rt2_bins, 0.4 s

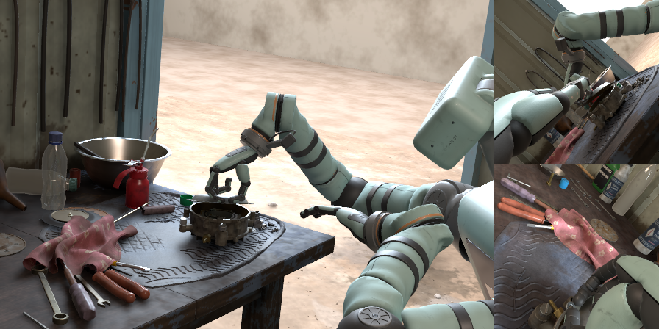R 567 -366 87, -1 24 -97, 100 4 0, 0, tips 15 32 90, 15 50 91, 5 38 55. L 427 -152 88, 32 -49 -81, -43 69 -59, 19, tips 58 -74 73, 26 -102 96, 4 -110 101. Camera 803 1079 545, -18 -95 -25, -98 16 9

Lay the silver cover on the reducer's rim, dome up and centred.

0 127 131 112 96 127 128 255 127 127 129 127 129 129 128 128 129 128 128 128 128 128 128 194 128 128 128 128 128 128 128 128 128
